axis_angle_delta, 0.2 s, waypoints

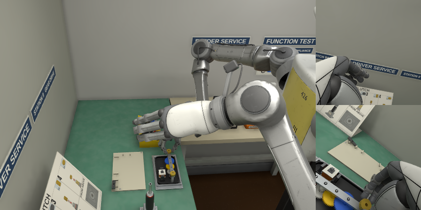R 534 -173 877, 3 -1 -100, 99 12 3, 17, tips 16 33 134, 26 66 135, 7 66 135, -11 47 61. L 587 265 1394, 34 -66 -67, -90 -43 -3, 104, tips 9 10 133, 25 -112 135, 7 -113 135, -11 -113 131. Camera 600 762 1776, 0 -83 -56, -100 -2 4

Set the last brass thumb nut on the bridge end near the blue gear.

right position: 0.0 0.0 -0.3; gripper: 0.2; thumb: 0.0 0.7 -0.2; index: -0.1 -0.3 -0.1; middle: 0.0 -0.4 -0.1; ring: 0.0 0.0 0.0
left position: 0.0 0.0 0.0; rotation: 0.34 -0.94 -0.03 0.1
